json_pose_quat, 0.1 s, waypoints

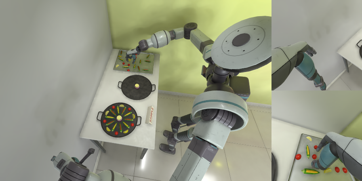R 760 -369 936, 2 12 -99, 100 -9 1, 27, tips 22 25 154, 22 90 155, 9 55 92. L 638 659 1151, 0 0 -100, -100 0 0, 119, tips 21 13 152, 30 -130 154, 6 -130 154. Base. Camera 333 611 1925, 19 -54 -82, -93 -37 3
{"right": {"position": [0.760, -0.369, 0.936], "rotation": [0.038, -0.736, -0.674, -0.048], "gripper": 0.027, "thumb": [0.022, 0.025, 0.154], "index": [0.022, 0.090, 0.155], "middle": [0.009, 0.055, 0.092]}, "left": {"position": [0.638, 0.659, 1.151], "rotation": [0.001, -0.707, 0.707, 0.001], "gripper": 0.119, "thumb": [0.021, 0.013, 0.152], "index": [0.030, -0.130, 0.154], "middle": [0.006, -0.130, 0.154]}, "base": [0.000, 0.000, 0.000]}

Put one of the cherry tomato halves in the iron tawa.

{"right": {"position": [0.773, -0.387, 0.927], "rotation": [0.034, -0.724, -0.687, -0.051]}, "left": {"position": [0.639, 0.659, 1.150], "rotation": [0.000, -0.707, 0.707, 0.000]}}
